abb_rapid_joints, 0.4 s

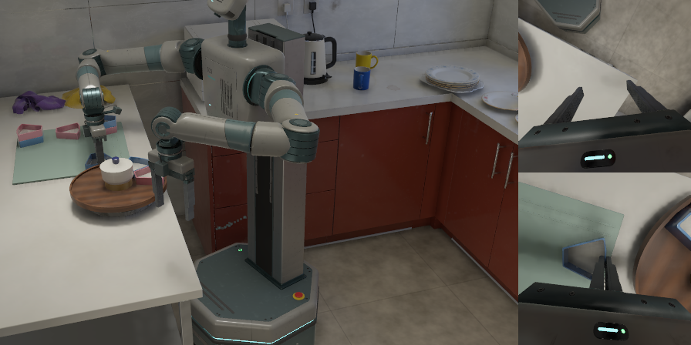R joints 75 55 -85 125 -101 89 -96, 482 -270 32, 0 0 -100, 25 97 0, 4. L joints 99 62 -91 111 -83 95 -116, 544 372 180, 0 0 -100, -26 97 0, 104. Torso joints 673. Base. Camera 1265 1701 1104, -53 -70 -48, -79 61 0
T_ROB_R: MoveAbsJ [75.3,55.5,-84.8,125.4,-100.9,89.2,-95.9], vmax, fine, tool0;
T_ROB_R: g_MoveTo 3.7;
T_ROB_L: MoveAbsJ [99.5,62.2,-91.0,110.9,-83.3,95.3,-116.1], vmax, fine, tool0;
T_ROB_L: g_MoveTo 104.4;
Set_torso [673.1];
Set_base [0.0,0.0,0.0];

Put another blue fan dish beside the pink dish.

T_ROB_R: MoveAbsJ [77.1,54.9,-83.8,126.1,-98.6,90.9,-95.6], vmax, fine, tool0;
T_ROB_R: g_MoveTo 0.1;
